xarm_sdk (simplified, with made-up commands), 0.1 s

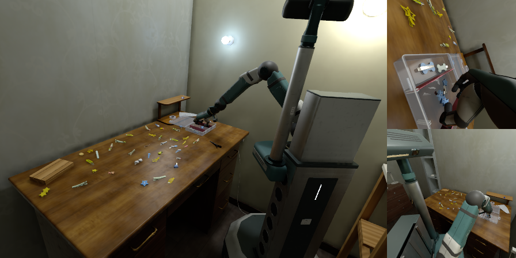R 524 427 768, 36 -11 -93, 36 93 4, 18, tips 17 24 107, 17 69 107, 7 44 74. Base. Camera -823 637 1342, 91 -10 -41, -8 -99 8
arm.set_servo_cartesian([523.6, 427.0, 767.7, 177.8, 22.0, 157.8])
arm.set_gripper_position(156)
arm.move_thumb(16.6, 24.0, 106.6)
arm.move_index(17.4, 69.5, 107.2)
arm.move_middle(6.6, 43.7, 73.7)
base.move(0.0, 0.0, 0.0)

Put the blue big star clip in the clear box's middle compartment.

arm.set_servo_cartesian([513.7, 431.7, 784.5, 177.6, 21.5, 158.2])
arm.move_thumb(16.6, 23.6, 106.8)
arm.move_index(16.9, 69.9, 107.0)
arm.move_middle(6.6, 43.7, 74.4)
